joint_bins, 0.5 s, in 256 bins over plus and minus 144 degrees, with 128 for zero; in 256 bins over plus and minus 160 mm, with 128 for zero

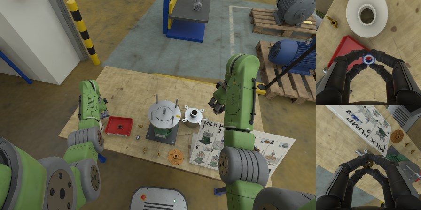R joints 4 -15 88 41 116 153 -12, 497 -230 1068, 0 0 -100, -55 83 -1, 0, tips 20 -2 146, 18 6 147, -18 0 144, -18 -7 147. L joints 22 17 29 41 147 105 -21, 538 386 844, 1 0 -100, 82 57 0, 4, tips 19 11 144, 18 -9 144, -18 -9 144, -18 11 145. Torso joints 813. Base. Head 6 56. Camera 97 8 1648, 56 5 -83, 10 -100 0

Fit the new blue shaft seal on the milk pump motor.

128 127 129 128 128 128 128 0 128 128 128 128 128 128 128 128 128 128 128 128 128 127 129 129 128 129 128 0 128 128 128 128 128 128 128 128 128 128 128 128 128 117 124 130 128 128
